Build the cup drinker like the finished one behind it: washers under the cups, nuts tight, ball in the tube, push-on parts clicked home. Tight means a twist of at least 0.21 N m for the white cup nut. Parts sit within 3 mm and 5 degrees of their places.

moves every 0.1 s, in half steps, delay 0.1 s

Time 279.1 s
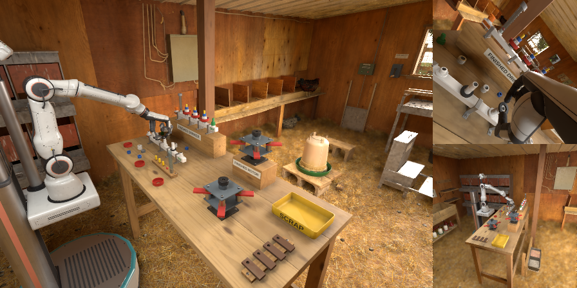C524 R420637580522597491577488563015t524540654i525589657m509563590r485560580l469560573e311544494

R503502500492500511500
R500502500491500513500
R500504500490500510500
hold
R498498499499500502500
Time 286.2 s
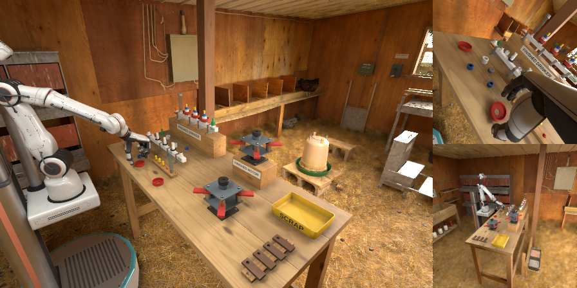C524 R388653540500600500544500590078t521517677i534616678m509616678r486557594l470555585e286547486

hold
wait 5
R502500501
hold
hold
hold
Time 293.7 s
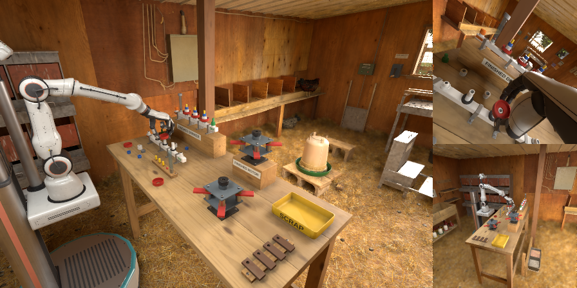C524 R418631580510599508577488563050t522531677i533601678m509603678r486561579l469559572e308544492

R505500503490500510500
R504502501489500512500
R503504500492500511500
hold
hold
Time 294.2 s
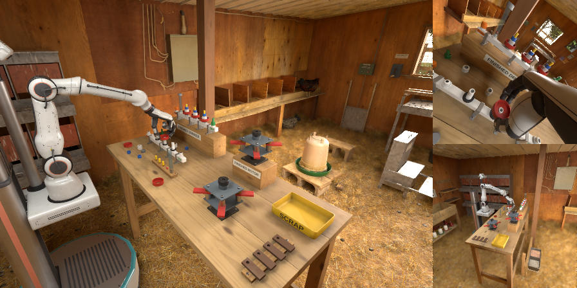C524 R418632580501600501577499563050t522531677i533601678m509603678r486561579l469559572e314544496

hold
R498514499
R498532499
R498536499
R500526497
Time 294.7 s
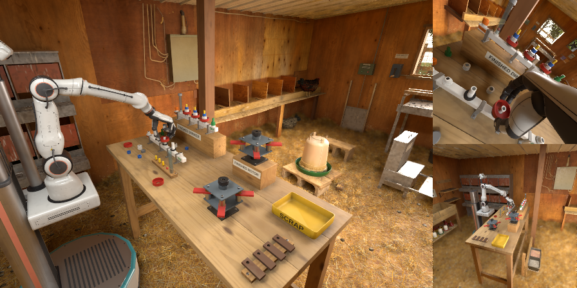C524 R418636580500600500577500563050t522531677i533601678m509603678r486561579l469559572e315544497

R498518496
R500514497
R498508499
hold
hold
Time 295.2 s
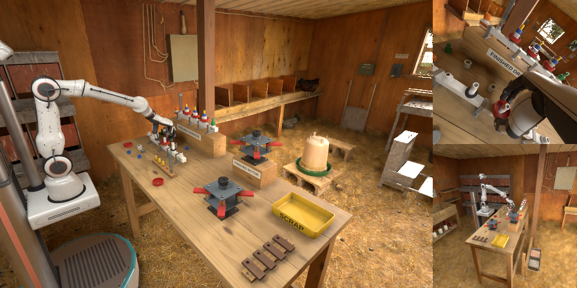C524 R418641580500600500577500563050t522531676i534602678m509603678r486561579l469559572e316545497

hold
Rt501507499i500496500m500496499
Rt500499500i500499500m500499500
Ri500501500m500501500
Rt500499500i500502500m500502500
Rt500498500i500502500m500502500
Rt500497500i500503500m500503500
Rt500494500i500506500m500506500r500498505l501498504
Rm500504500l500498504
Rr500498510l501497508
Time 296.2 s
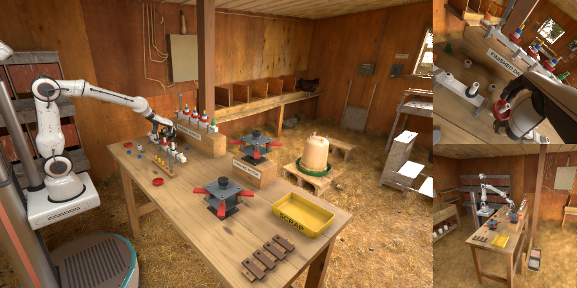C524 R418641580500600500577500563060t522526677i534607678m509608678r486560580l469559573e316545497

Rr500498507l500499505
Rr500500505l500500504
Rr500500503l500500502
Rr500500503l501500502
Rl501500502
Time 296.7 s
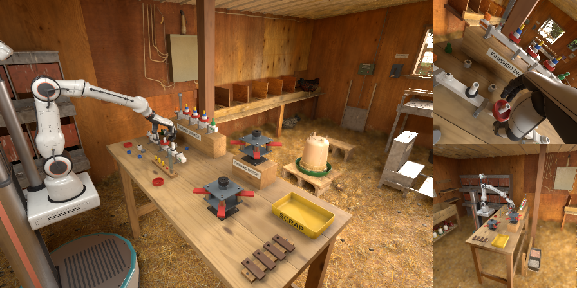C524 R418641580500600500577500563066t522523677i534610678m509610678r486558591l469556582e316545497

Rr500499502l501500502
R500482497
R500456497l500499501
R497436500t500494500i500505500m500505500
R490432503i500506500m500506500
R471444509t500495500
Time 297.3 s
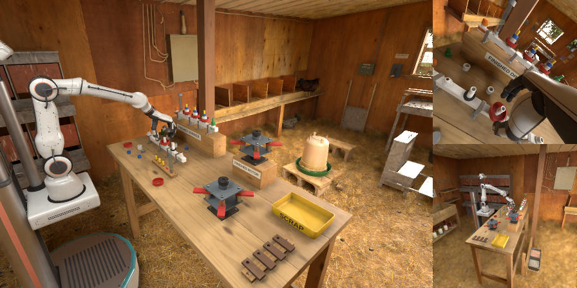C524 R418635580500600501577499563066t522523677i534610678m509610678r486557594l470556584e314544496

R447462517
R426482526
R411498533
R400512535499500502500
R400520535
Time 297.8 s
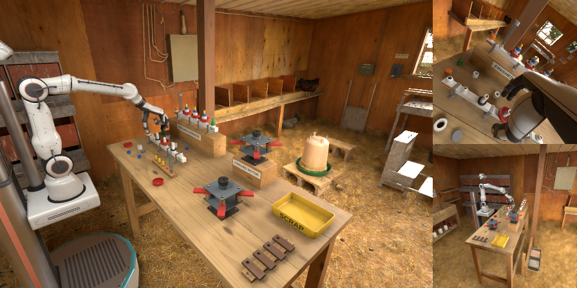C524 R403625586501600501578499563077t521517677i534616678m509616678r486557594l469555584e306544490

R403526534
R404530535
R405534534
R407538532
R408542533
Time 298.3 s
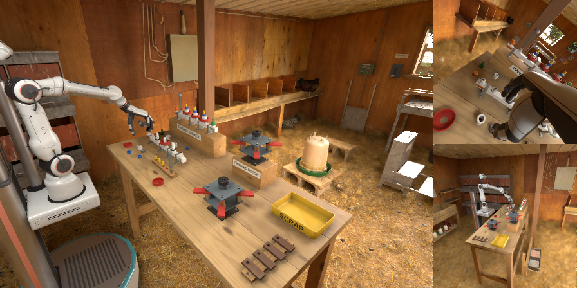C524 R376632596501600500578499563077t521517677i534616678m509616678r486557594l469555584e303544483

R409546532
R413552530
R422554528
R441550522
R465538512
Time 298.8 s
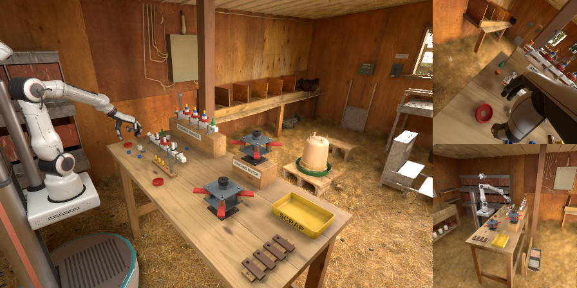C524 R351645605501600500578499563077t521517677i534616678m509616678r486557594l469555584e306544486

R482528505
R492518501
R498510499
hold
hold
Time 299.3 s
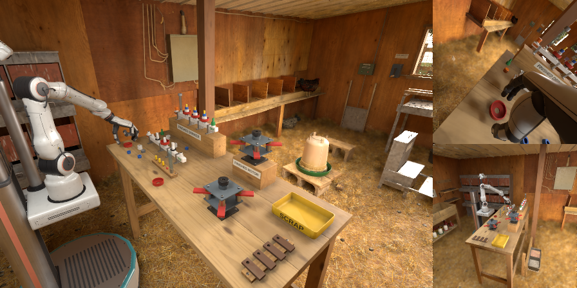C524 R346653607500600500578500563077t521517677i534616678m509616678r486557594l469555584e307544490

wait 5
R501498498
hold
hold
R507512505t500502500
R508524510t500506500i500498500m500498500r500500499
R506526509t500503500r500501500
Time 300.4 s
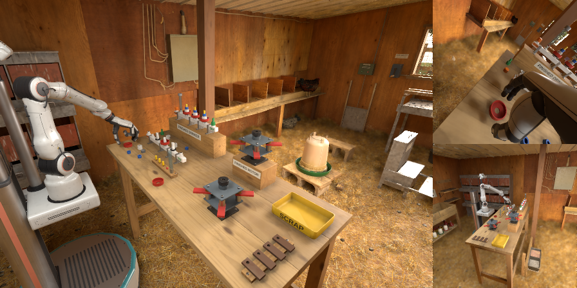C524 R346654608500600500578500563077t521517677i534616678m509616678r486557594l469555584e308544491

R502518501t500502500
R501510498t500508499i499496499m500496499r500501497l501501498
R500502497t499500500i500499500m500499500r499500500l501500500
Rt500505500i500497500m500496500r500500499l501500499
Rt500501500m500498500r500499502l500500501
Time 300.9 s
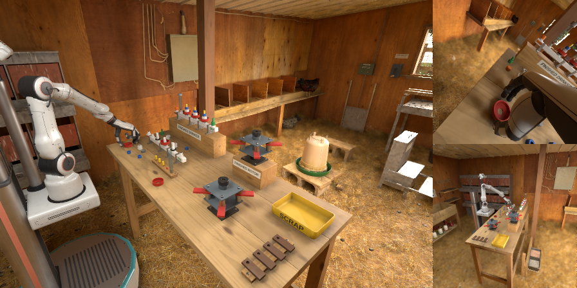C524 R347658609500600500578500563066t522525676i533612678m509612678r486558592l470556583e308544495

Rt500504500i500495500m500495500l500500501
Rt500503500i500495500m500495500r500500501
Rt500503500i500495500m500495500
Rt500503500i500495500m500495500
Rt500503500i500495500m500495500
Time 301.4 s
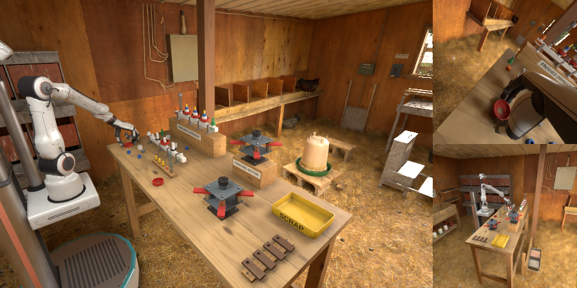C524 R347658609500600500578500563056t522529676i534606678m509606678r486557594l470556585e308544495

Rt500499500i500495500m500495500
Ri499500500m500499500
Rt500506499i500499499m500499499r500500499l500500499
Rt501514498i500497499m500497499r500500496l501500496
Rt501516497i500493499m500494498
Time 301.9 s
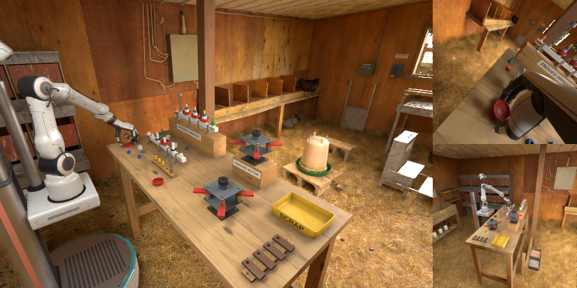C524 R347658609500600500578500563053t522528676i533602678m509602678r486557594l470556584e308544495

Ri499493499m500493498r500500496l501501496
Ri499492499m500492498r500500496l501501496
Rr500500496
Rr500501496l500501497
R501496498r499501496l500501497
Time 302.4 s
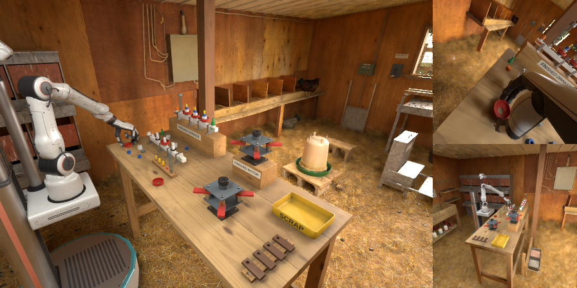C524 R347658609500600500578500563050t522531676i534601678m509602678r486557587l470557578e308544495

R504484498
R510468497r500501496l500501497
R529454493
R550446491
R567440488r499502499l500501499
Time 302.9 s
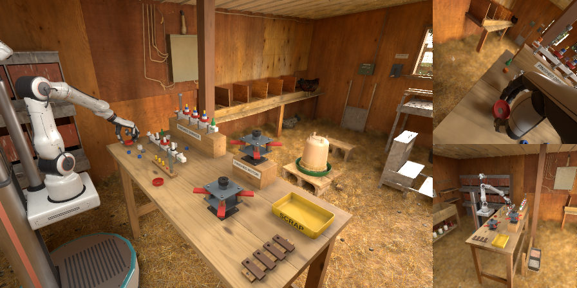C524 R349654609500600500578500563050t522531676i534601678m509602678r486558582l469558574e308544492

R575436487
R580434487
R582434487t501514498r500502499
R582436487
R581436486
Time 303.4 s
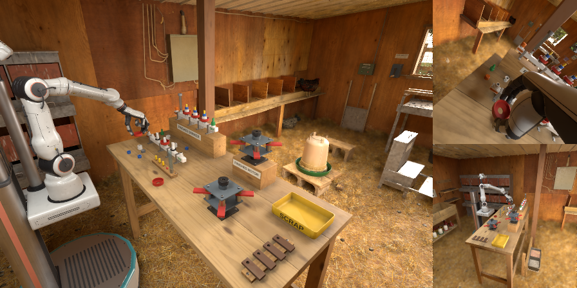C524 R370635606499600500578500563050t522531676i534601678m509602678r486560580l469560572e307544490

R581436486
R584438485
R578444486
R571450489
R553462491
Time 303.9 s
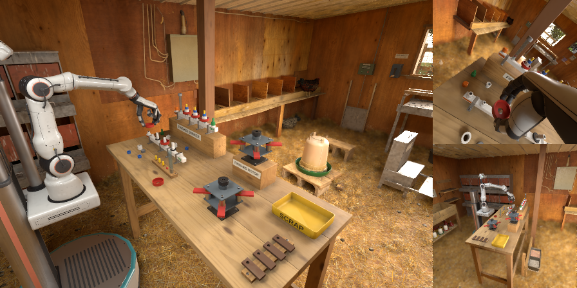C524 R393618602499600500577501563050t522531676i534601678m509602678r486561580l469560572e310544494

R535478492
R522488493
R512494496
hold
hold
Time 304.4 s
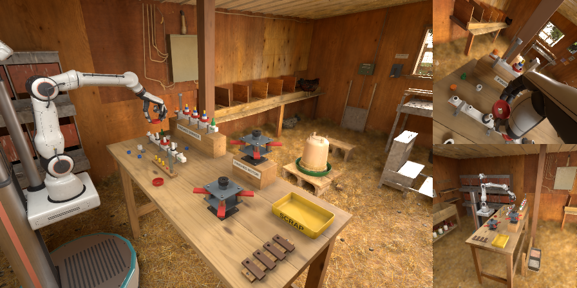C524 R402613601500600500577500563050t522531676i534601678m509602678r486561580l469560572e313544497

hold
R500498497
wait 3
R496506495505500493500
R493516493508500489500
R491536491511500488500
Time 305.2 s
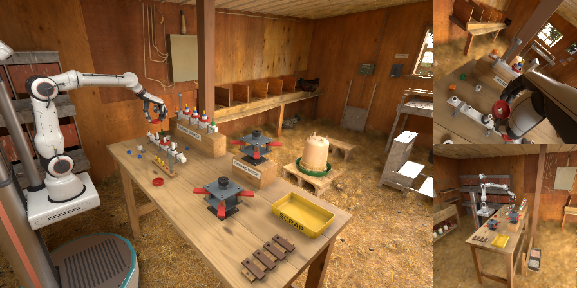C524 R402613601502600501578498563050t522531676i534601678m509602678r486561580l469560572e312544496

R493554493511500488500
R493558495
R497548498
R501534498
R500524497
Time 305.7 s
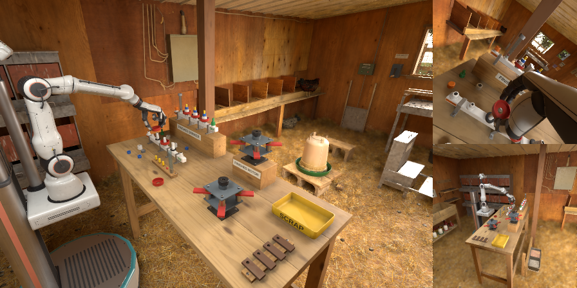C524 R401626600509599507577488563050t522531676i534601678m509602678r486561580l469560572e309544492

R500516497
R501512498
R503506500
R505504503
R507502505497500505500
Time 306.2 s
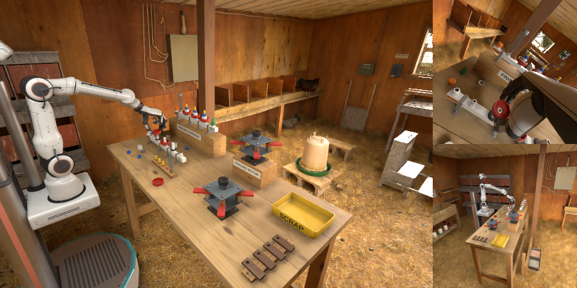C524 R402631600509599507577488563050t522531676i534601678m509602678r486561580l469560572e310544494

R506502502492500511500
R504502501489500512500
R502502501490500510500
R500500500495500507500
hold
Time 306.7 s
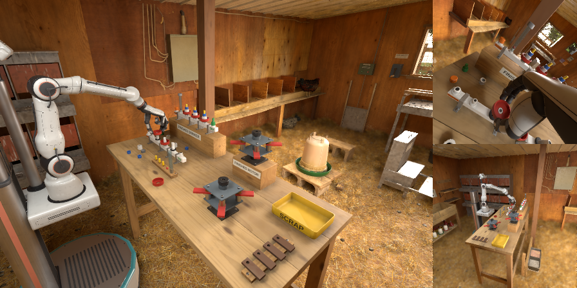C524 R402632601501600500578499563050t522530676i534601678m509602678r486561580l469560572e314545499

hold
hold
R500500497
R500508497
R500524497
R501532498
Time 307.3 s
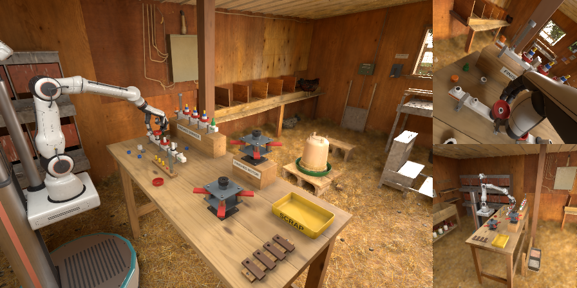C524 R402633601500600500578500563050t522530676i534601678m509602678r486561580l469560572e314545499

R501530498
R500522497
R500518497
R501510498
hold
